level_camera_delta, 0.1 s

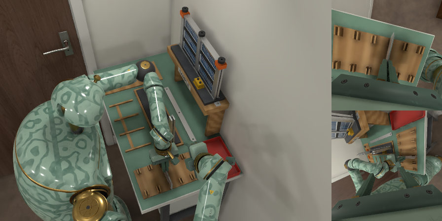R 89 934 541, -25 71 66, 26 70 -66, 69. L 6 1206 629, 7 98 -18, -93 0 -36, 2. Base. Camera 1259, 1 79 61, 100 -1 0

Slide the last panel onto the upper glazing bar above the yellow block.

R500500500 L499472507500500500498 B500500500
